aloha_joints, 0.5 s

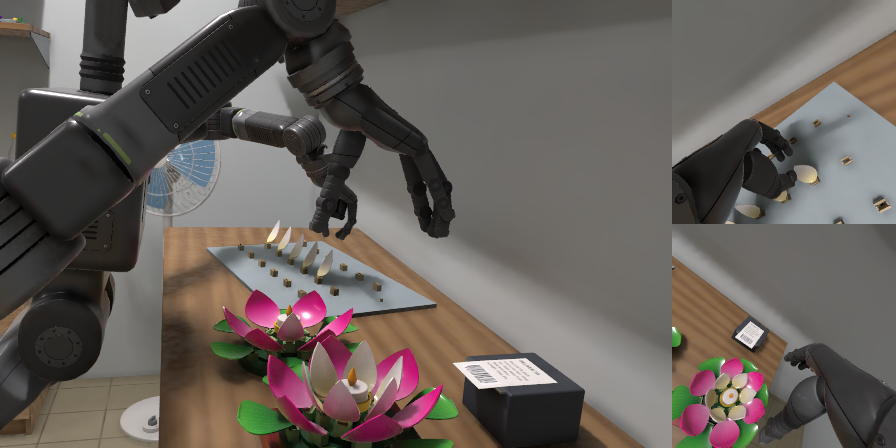R joints 129 100 -83 117 -88 94 -162, 329 -462 302, 0 0 -100, 100 0 0, 96, tips 15 -12 123, 21 106 124, 4 106 125, -13 107 122, -28 104 102. L joints 103 59 -98 117 67 -77 72, 475 245 128, -14 -3 -99, -97 -19 15, 20, tips 15 -29 124, 24 -64 126, 6 -64 125, -10 -40 66, -22 -39 60. Torso joints 246. Base. Camera 129 -1041 425, 26 94 -21, 97 -25 6
[1.803, 1.022, -1.711, 2.034, 1.163, -1.348, 1.262, 0.21, 0.015, -0.029, 0.124, 0.024, -0.064, 0.126, 0.006, -0.064, 0.125, -0.010, -0.040, 0.066, -0.022, -0.039, 0.060, 2.257, 1.740, -1.451, 2.049, -1.528, 1.640, -2.831, 1.00, 0.015, -0.012, 0.123, 0.021, 0.106, 0.124, 0.004, 0.106, 0.125, -0.013, 0.107, 0.122, -0.028, 0.104, 0.102, 0.246, 0.000, 0.000, 0.000]

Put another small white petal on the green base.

[1.779, 1.024, -1.723, 2.033, 1.126, -1.340, 1.288, 0.21, 0.015, -0.028, 0.124, 0.024, -0.065, 0.126, 0.006, -0.064, 0.125, -0.010, -0.041, 0.065, -0.021, -0.039, 0.060, 2.258, 1.740, -1.451, 2.049, -1.528, 1.641, -2.831, 1.00, 0.015, -0.012, 0.123, 0.021, 0.106, 0.124, 0.004, 0.106, 0.125, -0.013, 0.107, 0.122, -0.028, 0.104, 0.102, 0.246, 0.000, 0.000, 0.000]
